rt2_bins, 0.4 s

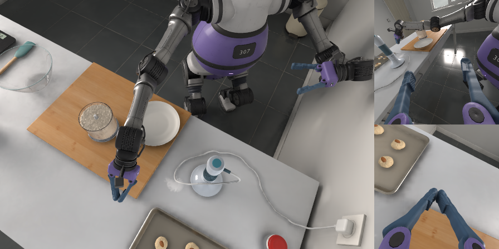R 712 -673 930, 60 -38 -71, -54 -84 0, 0. L 474 46 1031, -27 -92 -29, -96 28 1, 100. Camera 861 -524 1694, -41 16 -90, 26 96 5

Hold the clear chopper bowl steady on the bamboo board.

0 131 123 126 130 131 125 254 128 128 128 128 128 128 0
